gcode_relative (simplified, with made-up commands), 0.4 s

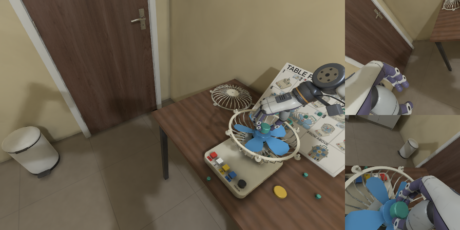R 585 -237 193, 0 -1 -100, 3 100 -1, 26, tips 14 25 124, 24 65 125, 6 66 125, -10 42 56, -22 41 51. L 279 450 426, 0 -1 -100, -100 0 0, 26, tips 15 -26 124, 24 -67 126, 6 -67 125, -10 -40 66, -22 -39 59. Base. Head 10 44. Camera 130 14 638, 71 13 -69, 17 -98 0

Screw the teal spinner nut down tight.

T1 G91 G1 X-0.5 Y0.1 Z-0.2 A0.4 B0.1 C-36.4 S10.5
T1 M100 (ring) -0.9 1.7 -0.5
T2 G91 G1 X0.0 Y0.0 Z0.0 A0.0 B0.0 C0.0 S27.0
